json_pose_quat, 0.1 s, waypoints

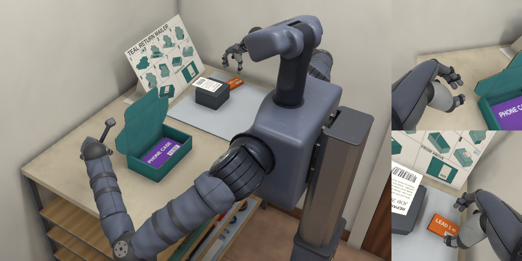R 541 -630 938, 1 1 -100, 97 -25 1, 62, tips 15 8 125, 24 85 125, 6 85 125, -10 40 66, -22 39 60. L 603 133 984, 0 -64 -77, -100 0 0, 16, tips 15 -31 124, 24 -62 125, 6 -63 125, -10 -41 66, -21 -39 60. Base. Camera -250 897 1980, 42 -65 -64, -84 -54 0
{"right": {"position": [0.541, -0.630, 0.938], "rotation": [0.002, 0.791, 0.612, 0.007], "gripper": 0.062, "thumb": [0.015, 0.008, 0.125], "index": [0.024, 0.085, 0.125], "middle": [0.006, 0.085, 0.125], "ring": [-0.010, 0.040, 0.066], "little": [-0.022, 0.039, 0.060]}, "left": {"position": [0.603, 0.133, 0.984], "rotation": [0.241, 0.664, -0.665, 0.243], "gripper": 0.016, "thumb": [0.015, -0.031, 0.124], "index": [0.024, -0.062, 0.125], "middle": [0.006, -0.063, 0.125], "ring": [-0.010, -0.041, 0.066], "little": [-0.021, -0.039, 0.060]}, "base": [0.000, 0.000, 0.000]}

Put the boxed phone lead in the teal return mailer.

{"right": {"position": [0.543, -0.652, 0.917], "rotation": [0.003, 0.779, 0.627, 0.002], "middle": [0.006, 0.086, 0.125], "ring": [-0.010, 0.041, 0.067], "little": [-0.021, 0.039, 0.060]}, "left": {"position": [0.603, 0.134, 0.984], "rotation": [0.241, 0.664, -0.665, 0.242], "gripper": 0.017, "middle": [0.006, -0.062, 0.125], "ring": [-0.010, -0.040, 0.065], "little": [-0.021, -0.039, 0.058]}}
